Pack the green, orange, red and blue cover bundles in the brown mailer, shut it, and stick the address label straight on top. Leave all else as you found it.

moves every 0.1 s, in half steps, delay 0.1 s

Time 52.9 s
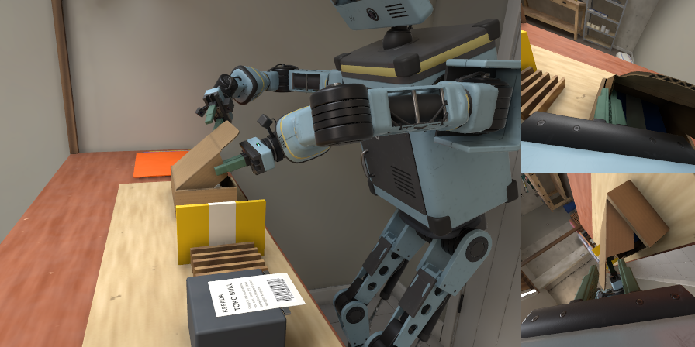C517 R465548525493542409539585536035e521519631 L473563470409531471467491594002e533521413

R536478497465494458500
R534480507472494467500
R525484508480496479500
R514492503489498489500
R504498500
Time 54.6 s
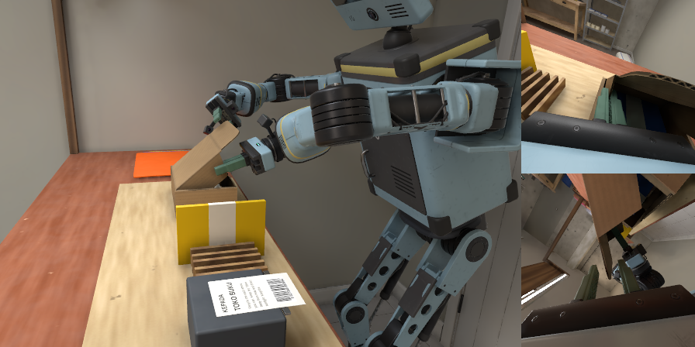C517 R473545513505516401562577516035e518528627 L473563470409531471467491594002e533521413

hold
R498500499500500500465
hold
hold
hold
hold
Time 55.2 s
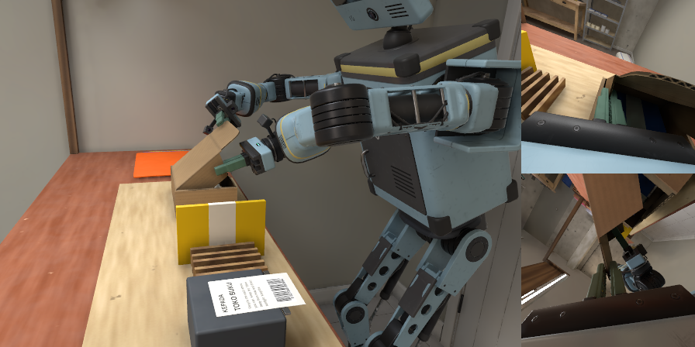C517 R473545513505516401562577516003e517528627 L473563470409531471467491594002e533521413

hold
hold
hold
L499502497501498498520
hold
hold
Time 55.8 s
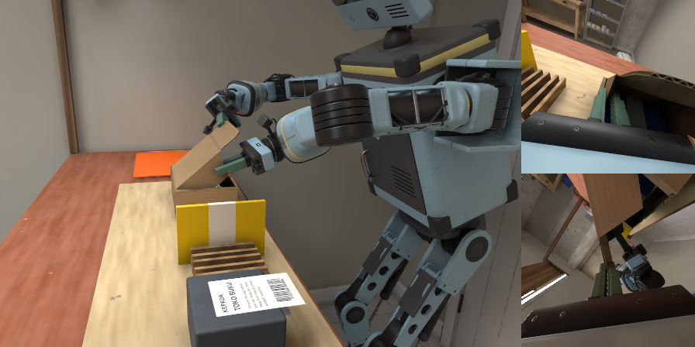C517 R473545513505517402562577516002e517528626 L473564470410531470466491594017e533521413

L499500502500500500500
L507498503
L517494505
L533488503
R502502501499500502500 L549484496
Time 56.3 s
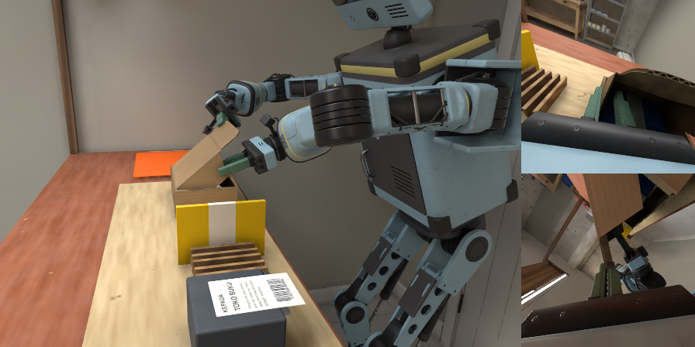C517 R473544513505517402562577516002e517528627 L476563470410531470466491594022e533521413

R502504501499500508500 L559480482501502498500e511484477
R504506501495500517500e505504504 L563474471500504496500e519474462
R506510502492500531500 L565470478499510493500e522474461
R506514502487500542500 L563468504498514488500e514474475
R506518502487500549500 L551468529497518486478e503472497
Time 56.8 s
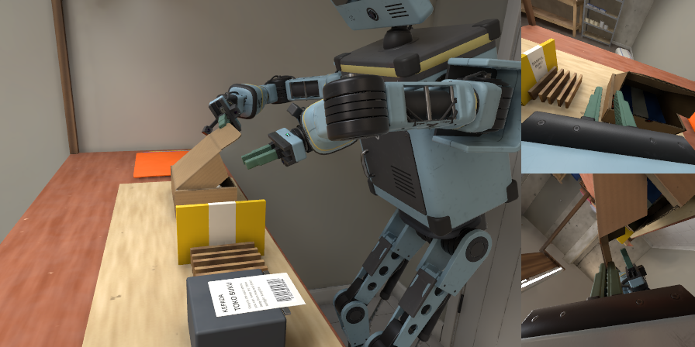C517 R474546513503513401547587513002e519529627 L492556466410535475471492595022e537517406

R504518501486500552500 L530474549496520483500e494474515
R502520501485500554500 L509482559499520482500e489478523
R500518500485500554500 L494484569499520482500e486480531
R498520499485500554500 L484488573497522481500e486484531
R496518499485500554500 L474494576499524482500e487486532
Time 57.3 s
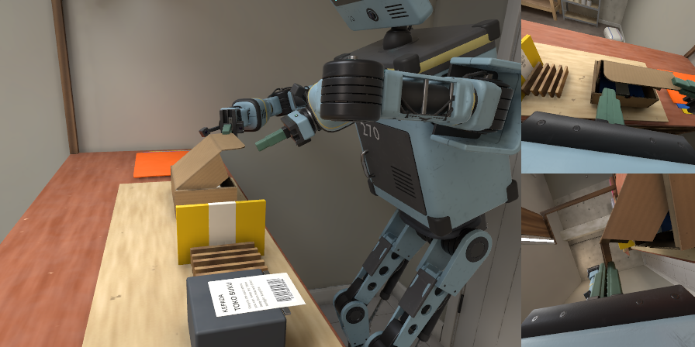C517 R475551514499500400500600500002e522541628 L497550481413549491489498599000e535511409

R496520499485500554500 L463502576499524480500e487492527
R493518497486500552500 L452504571499524482500e488496530
R493518497486500551500 L440510564499522482500e488502530
R491516496487500549500 L433518555498520484500e488506530
R493512497489502539500 L439522540498516488500
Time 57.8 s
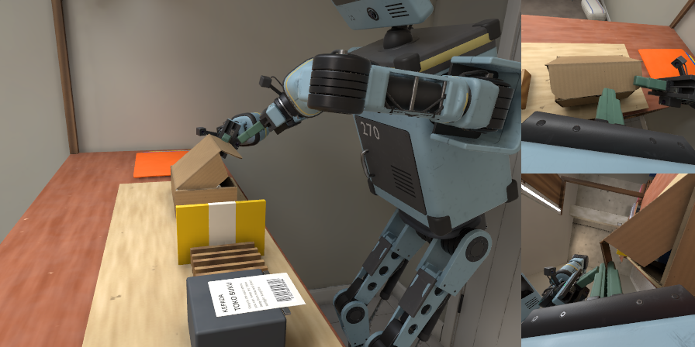C517 R474556514503488401453587488002e525553624 L484551500423563507509500600000e532509418

R495508496492502525500 L454522523500512494500
R497504497497502514500 L470520510501506496500
L483516500
R499500497499500502514 L493510497
hold
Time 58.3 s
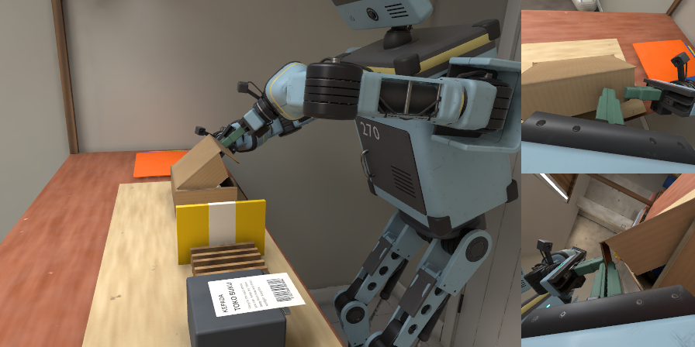C517 R473558513505484401439578485002e525559620 L475556505427567512517500599000e530512422

hold
hold
R500500506
R499502519
R492506536501500498500
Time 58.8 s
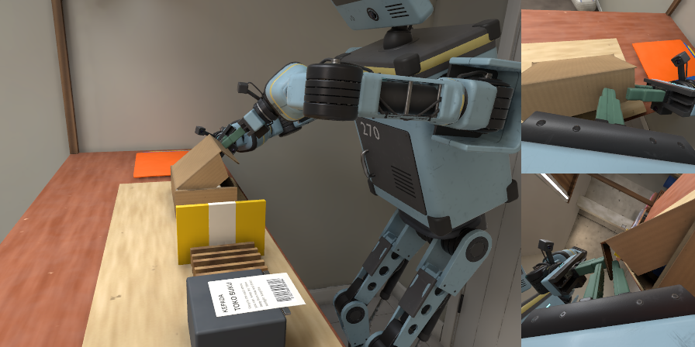C517 R473558514505484401439577484016e525559620 L475556505427567513517500599000e530512422

R483508553504500500500
R467512560513500501484
R443516551525498503500
R422524527537496504500
R406530499545496505500
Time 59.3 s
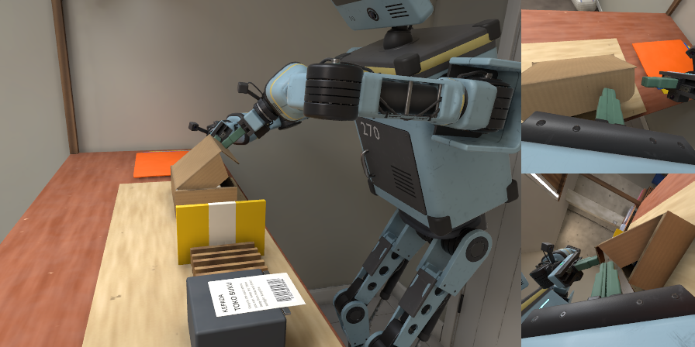C517 R464561528506497400438578494000e525553624 L475556505427567513517500599000e530512422

R400538482551498507500
R396540476553498508500
R402538471553498506500
R412538463550498505500
R427536451543498506500
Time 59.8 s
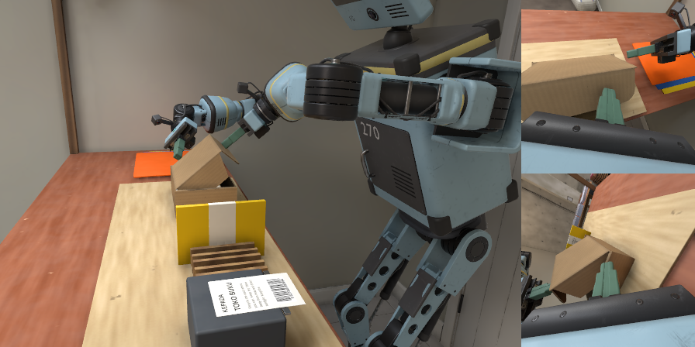C517 R438571522508543410434570527000e505542604 L475556505427567513517500599000e530512422

R450534437535498505500
R476530430524500505500
R501526432
R518520445
R528512468500500500500e502502516
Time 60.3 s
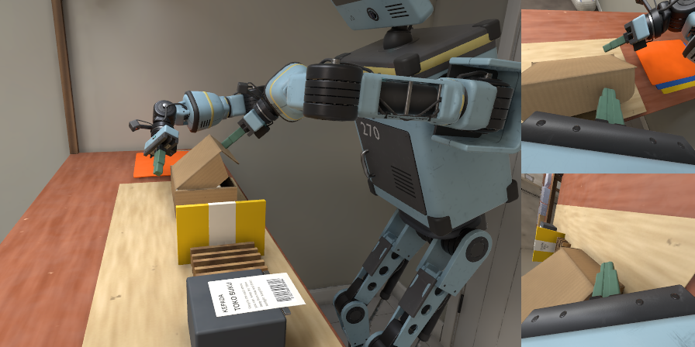C517 R430579506507561421431560541000e496536579 L475556505427567513517500599000e530512422

R526506489e505498530
R520502499e504500527
R514504501e503504520
hold
hold
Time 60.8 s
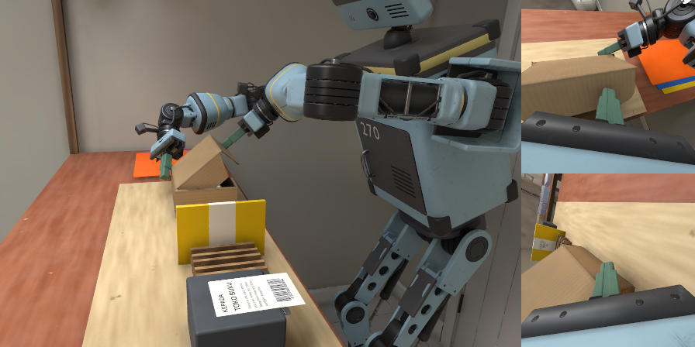C517 R435579503507561421431560541000e497537584 L475556505427567513517500599000e530512422

hold
L494506498
L494512498
L494520498
L494526498
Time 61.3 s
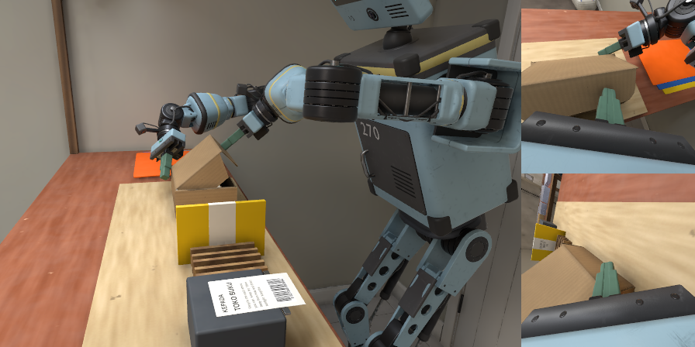C517 R435580503507561421432560541000e497537584 L475558505427567513517500599000e530513422

L493530497
L491532496498500499500
L491532496
L494532498e499512502
L499532497e499512502
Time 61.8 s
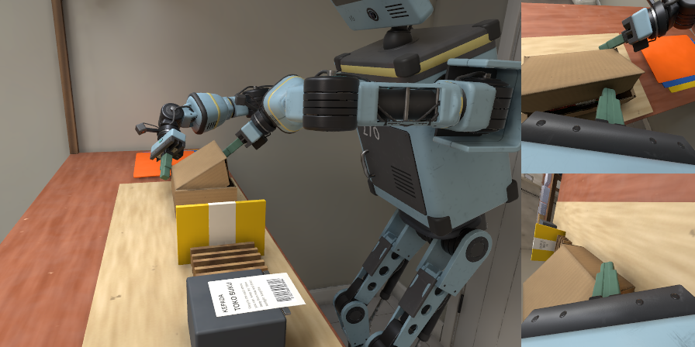C517 R435580503507561421432560541000e497537584 L474564504427567513517500599000e530517422

L499530497e500514500
L499526497
L499518497
hold
hold
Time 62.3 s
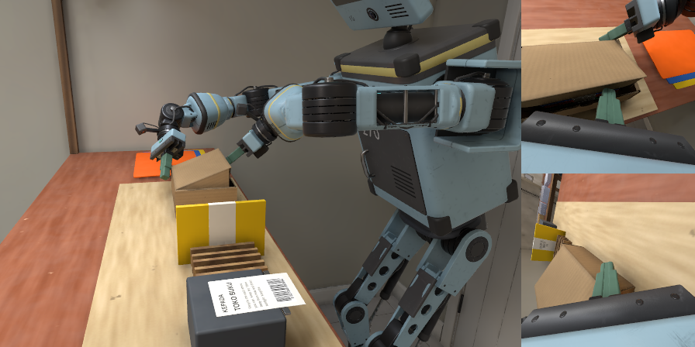C517 R435580503507561421432560541000e497537584 L475570505427567513517500599000e530520422

L494504498
hold
R504500501 L497502497
R497492501 L510494496
R493478501503498503500 L525482491502500501540
R500452500507492516500 L537462478504508501500
R513432499510484528500 L541444462510520502500e532468420
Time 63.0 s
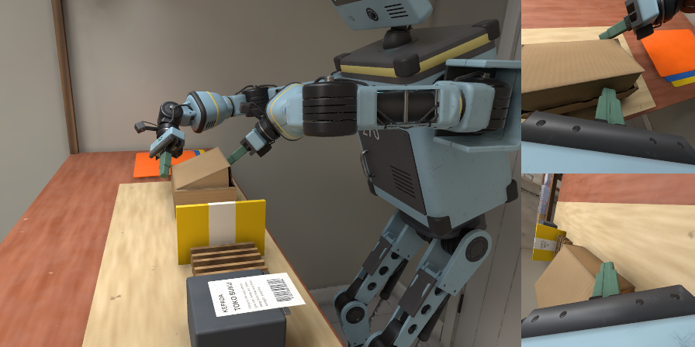C517 R434577504507562422431559541000e497535584 L478568504427567513517500598006e530519421

R540428497513478538500 L534430447515532506500e556468387
R564436497515476545500 L525428432519540512500e582480365
R579448495515476545500 L519432419522542522500e606496359
R587468492516476541500 L519444409520538530500e624514367
R586484489514478536500 L517456399515530538500e631528387
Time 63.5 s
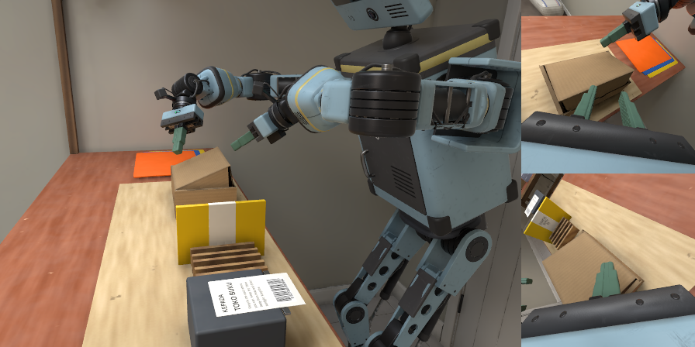C517 R446561503497572431409526531000e499523598 L486551489429556543546490588040e548514391

R581498491510482530500 L513470391507522546500e633538409
R564518495506488517500 L511488386498512549500e626546432
R544524498503492510500 L508492383489502549500
R528534500502496505500 L507500380481492546500
R516534502 L508502378474486543500
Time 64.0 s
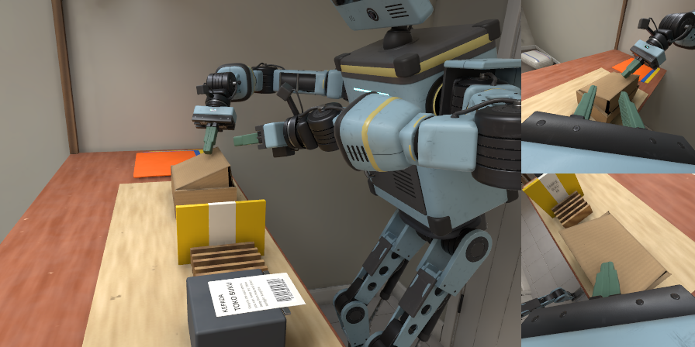C517 R465562501488576437402501519000e502519606 L490543459422524557561511578040e583524368

R517536500 L510504379470480538500
R513534499 L511504380465474533500
R511530500 L515504381463470528500
R509528499 L519504383461468523500
R507524499 L523504382460466519500
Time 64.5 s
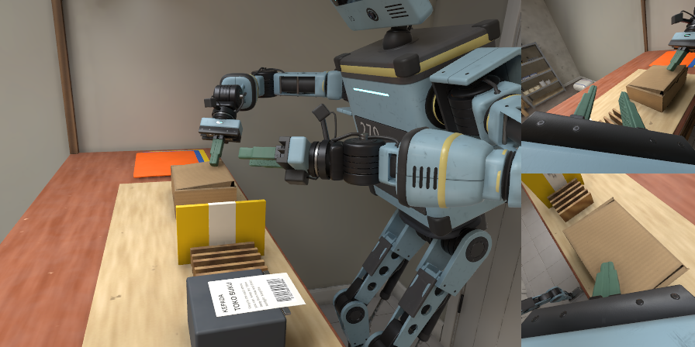C517 R468570501487576437402499519000e503522607 L493544426407509536535552578040e609530364

R504524500 L530508383460466514500
R504520500 L536514383460464510500
R504516500501500498500 L542520385458464507500
R504518500 L547534392456466502500
L552546398455468499500
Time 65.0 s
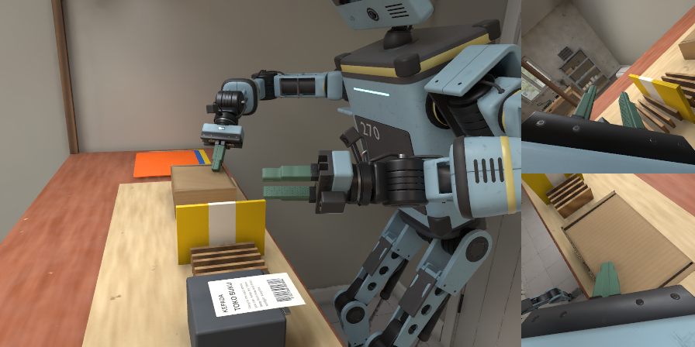C517 R469573501486576436402499519000e503524607 L502547394400504502504582557040e625521365

L552556413456474497500
L550566428457478496500
L543572446457482494500
L536570463461488495500
L527558476469492496500
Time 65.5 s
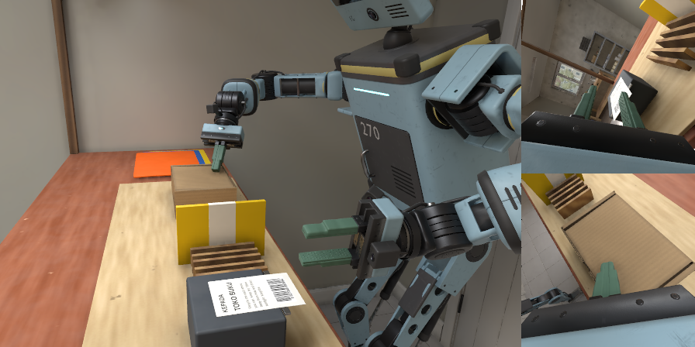C517 R469573501486575436402499519000e503524607 L516563372403502477498598518040e630517366

L517544485475494497500
L507524492486498497500
L501508496496500499500
hold
hold
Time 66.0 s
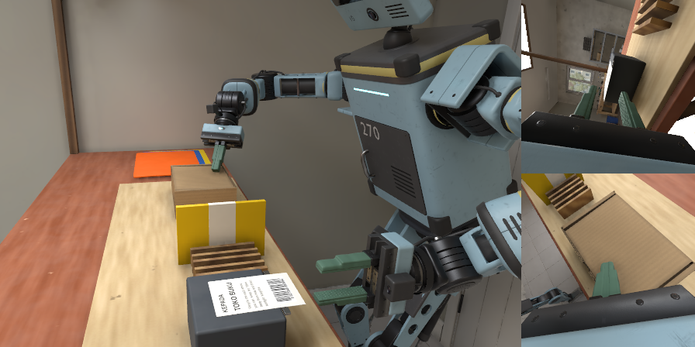C517 R469573501486575436402499519000e503524607 L520573368404500473500600500040e628521366

hold
hold
hold
L496500499
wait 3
R504506500 L488500497500500500486
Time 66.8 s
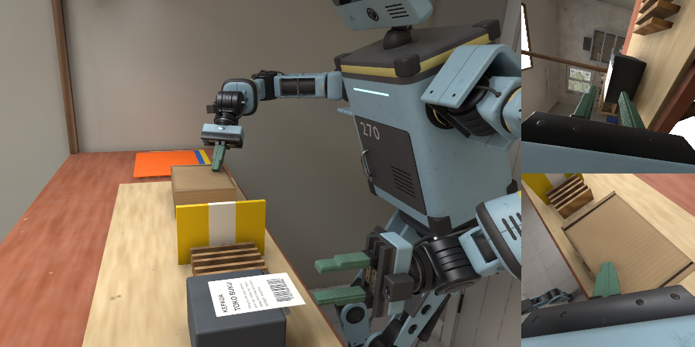C517 R469573501486575436402499519000e503524607 L520573368404500473500600500040e628521366

R504494500 L473498491
R495476502 L460498486
R481460505 L455498484
R460466510 L461500489
R439476512 L473500493500500500474
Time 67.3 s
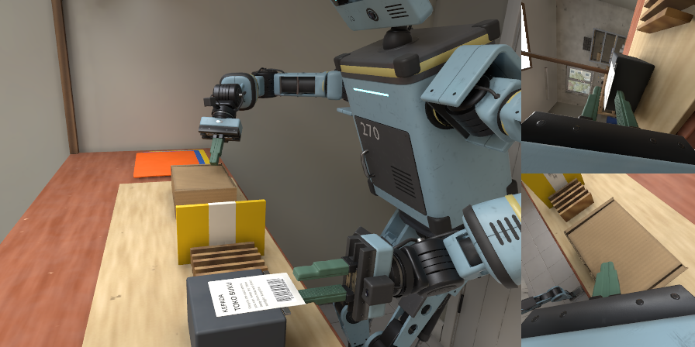C517 R467568502488576437402500519000e503522607 L511572365404500473500600500026e625525365

R431482516 L486502497
R432484514
R445486513
R460490508
R479496504
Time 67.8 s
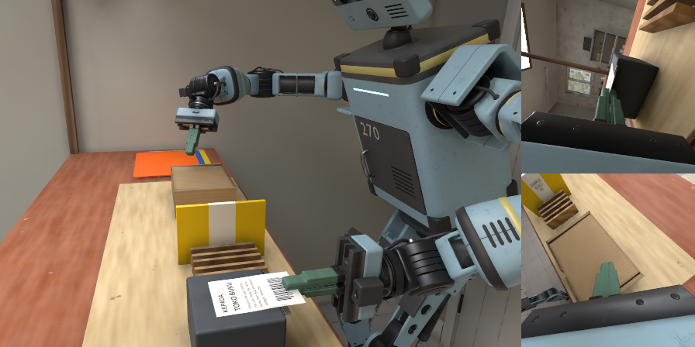C517 R451563506488576437402500519000e501522603 L508572364404500473500600500000e623527365

hold
hold
hold
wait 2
L503502499
hold
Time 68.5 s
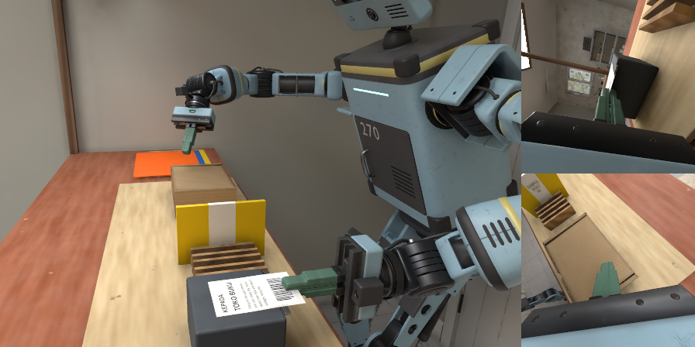C517 R449562506488576437402500519000e501522602 L508572364404500473500600500000e623527365

hold
hold
L503492499
L502480501
L501462503
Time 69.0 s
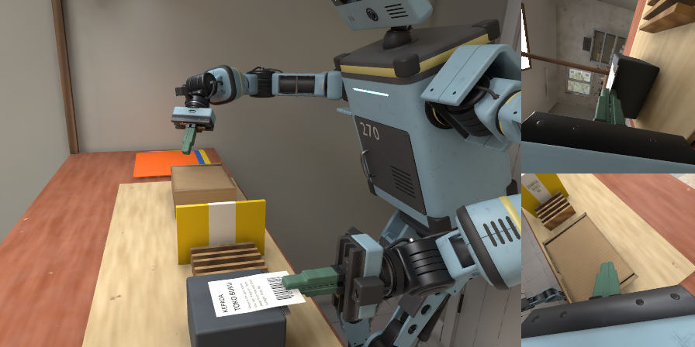C517 R449562506488576437402500519000e501522602 L508571364404500474500600500000e623527365

L497448507
L483438521
L469434539501500498500
L452432561
L442432576501500498500
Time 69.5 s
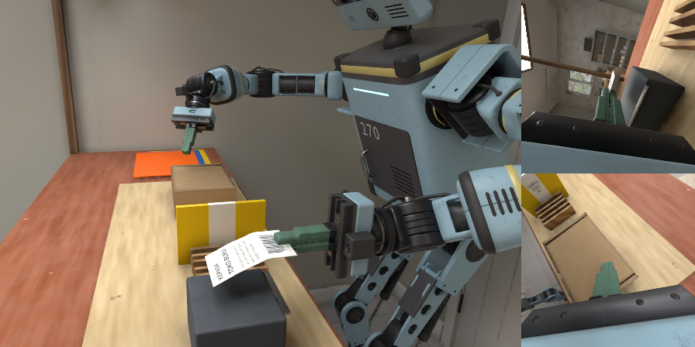C517 R449562506488576437402500519000e501522602 L504556370404501473501600500000e625523365

L434440584499500497500
L432452589500500496500e416548501
L434464594501500496500e403550506
L438472600501500496500e393548515
L445484605501500496500e389548525
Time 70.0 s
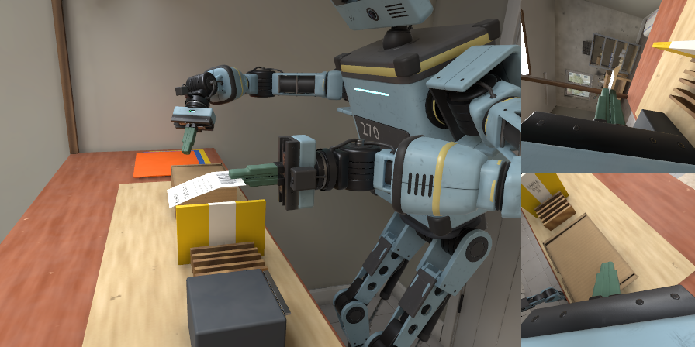C517 R449563506488576437402500519000e501522602 L486542395404504473503600501000e606534365

L453490613500500496500e386544536
L461500618500500494500e386544547
L468502618501500496500e391542558
L478510620501500496500e398540567
L487514620501500496500e406538574
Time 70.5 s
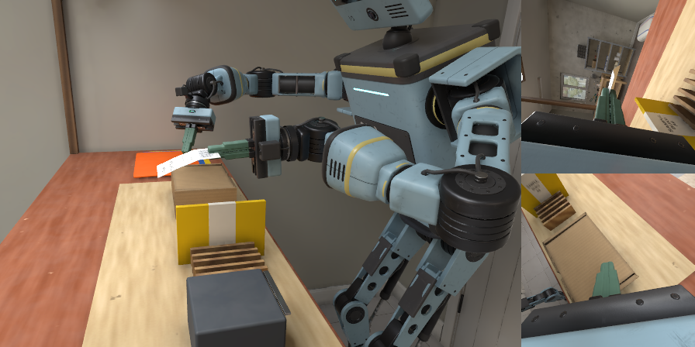C517 R449563506488576437402500519000e501522602 L475541426404508473508600502000e575546376

L495520621501500496500e416538581
L499524620501500496500e424536588
L500524618e431532591
L500528612501500496500e442530591
L499530601e455526585
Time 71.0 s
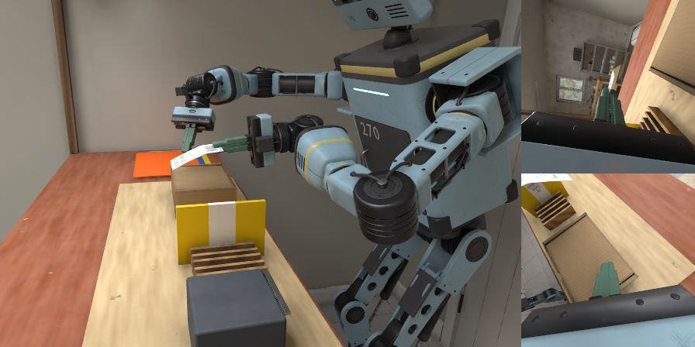C517 R449563506488576437402500519000e501522602 L474547459404512474511599503000e552556399

L496532591e466522579
R500500500 L496536585501500498500e474522576
L495536582e479520574
L495534578e484516571
L495532571501502498500
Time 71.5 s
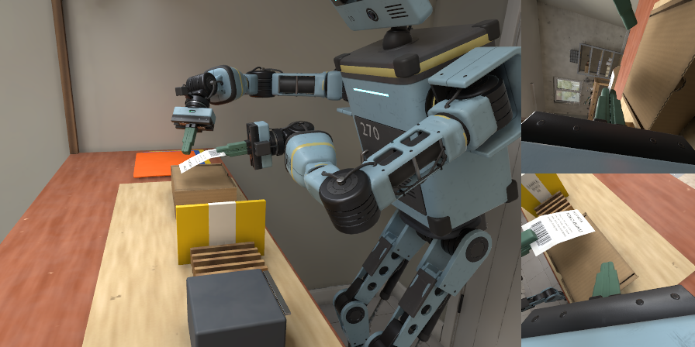C517 R449562506488576437402500519000e501522602 L473556484405513473513599504000e543562422

L497524555
L499516536
L500508517
hold
L500500500
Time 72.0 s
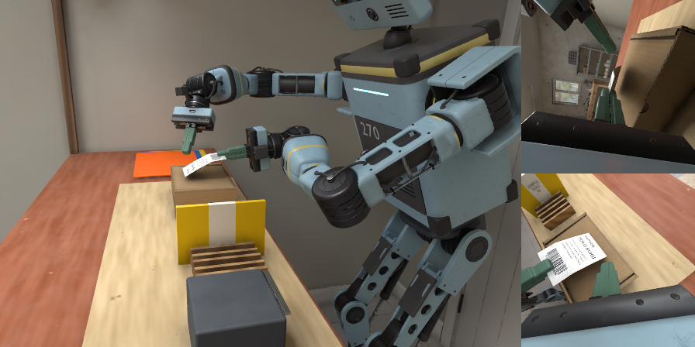C517 R449562506488576437402500519000e501522602 L472561494404514474513599504000e541565434

hold
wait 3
L500498500
hold
hold
hold
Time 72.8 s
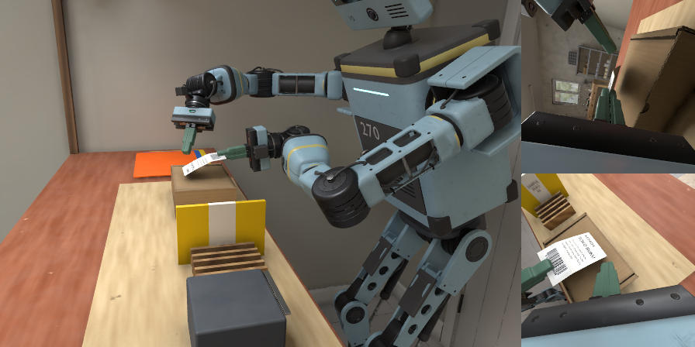C517 R449562506488576437402500519000e501522602 L472560494404514474514599504000e541565433

R501504492 L496508499
R501508481 L494514498
R503514467 L494524498500502500500
R505518455500498500500 L494530498
R510520448e487500462 L498530499
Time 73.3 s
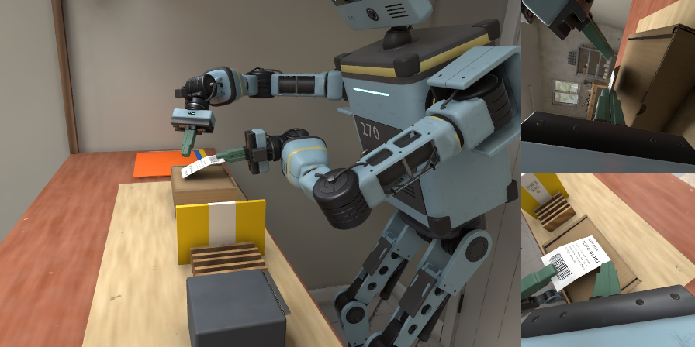C517 R449564502488576437402500519000e499523599 L471563494404514475513599504000e542566433

R512518449 L502524501
R510516459 L502518501
R509522471 L502512501
R505522483 L500504500
R502522490 L500502500
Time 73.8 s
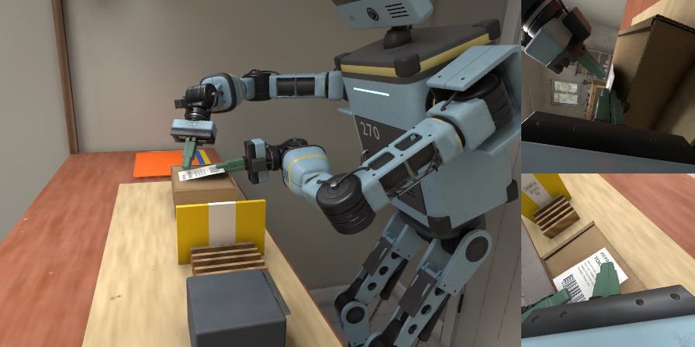C517 R452569490489577437402500518000e497524591 L471569494404514475513599504000e544568433

R500518494
R500512496 L500500500500500500510
R501512498 L500500500500500500509
R501512498
hold
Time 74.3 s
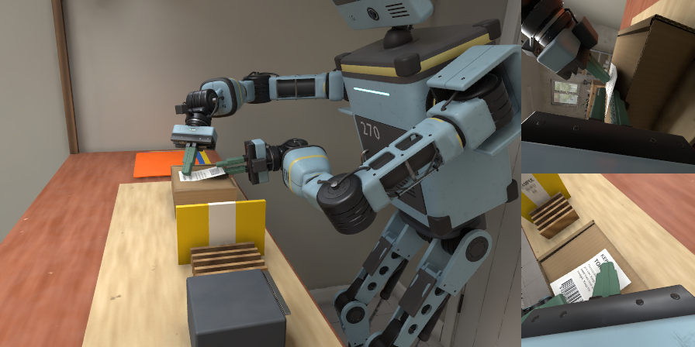C517 R452572489488576436402500518000e496525590 L472569494404514475513599504008e544568433

L500500500
L506498500
L516498504
L527498507e500502500
R501510498 L536494506500500500532e500502500
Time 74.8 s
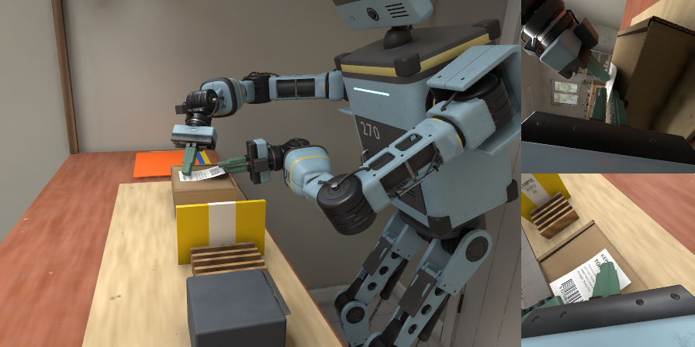C517 R452572489488576436402500518000e496525590 L473569495404514475513599504008e544569433

R507500499 L546486499e503504493
R516490502 L552478488e508506486
R538490509 L555466475e521518480
R551498514 L555458464e535532477
R539516511 L550458451e542538471
